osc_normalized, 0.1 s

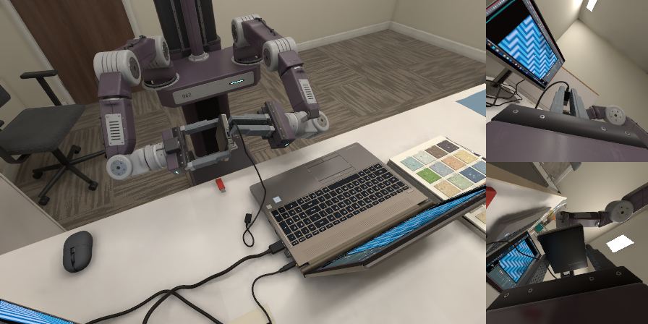R 550 -98 152, 20 97 13, -90 13 42, 84. L 603 -71 219, 11 -91 40, -91 7 41, 14. Camera 1038 -205 555, -67 22 -71, 38 92 -8

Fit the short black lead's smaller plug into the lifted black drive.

[0.000, 0.000, 0.000, 0.000, 0.000, 0.000, -0.33, -0.001, 0.000, -0.002, 0.000, 0.000, 0.000, 1.00]
